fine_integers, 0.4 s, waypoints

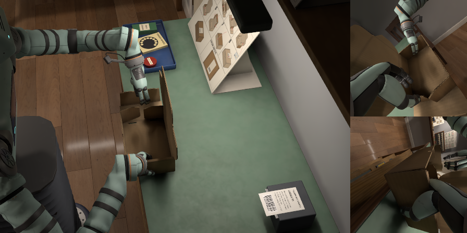R 483 -112 816, 49 -5 -87, 6 100 -2, 5, tips 11 31 103, 17 48 104, 4 49 104. L 485 122 911, 0 0 -100, -29 96 0, 28, tips 12 -20 104, 18 -60 105, 3 -60 105. Base. Camera 399 -1007 2095, 12 65 -75, 98 -19 -1
48315,-11217,81631,730,26279,-476,508,1137,3101,10347,1708,4832,10395,360,4906,10425,48493,12244,91086,4605,-31075,-15,2752,1237,-1951,10407,1789,-5957,10491,298,-5968,10496,0,0,0

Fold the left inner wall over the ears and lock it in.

48412,-11260,81177,700,26281,-453,36,1378,4336,9893,1715,4470,10314,371,4627,10308,48527,12662,90876,9152,-30025,-6,4146,1228,-1106,10412,1792,-6762,10498,295,-6756,10501,-7,8,2
